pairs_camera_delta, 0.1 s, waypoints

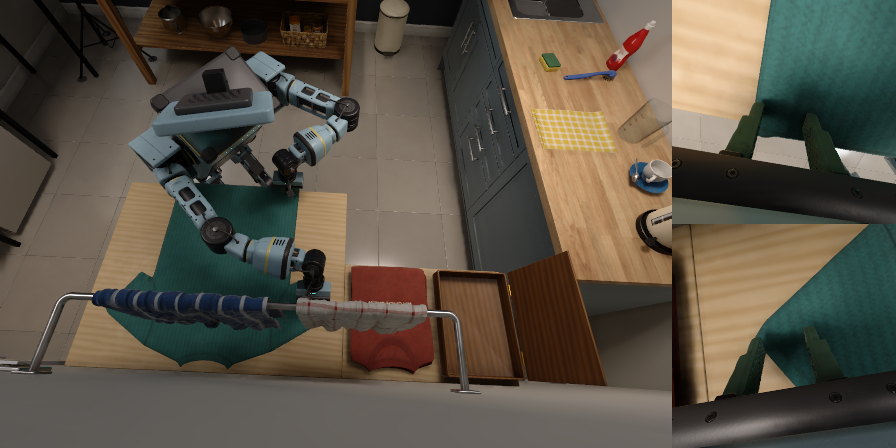R -78 303 1068, -5 86 50, -100 -5 -1, 42. L -185 -129 1270, -4 42 91, -100 -6 -2, 42. Base. Camera 1131, 4 -42 -91

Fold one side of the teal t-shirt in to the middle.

R: position x=+0 y=+3 z=+2 rotation rx=+0.0 ry=+0.0 rz=-0.1 | L: position x=+0 y=+1 z=+1 rotation rx=+0.1 ry=-0.2 rz=-0.4 | base forward=+0 left=+0 turn_left=+0.0
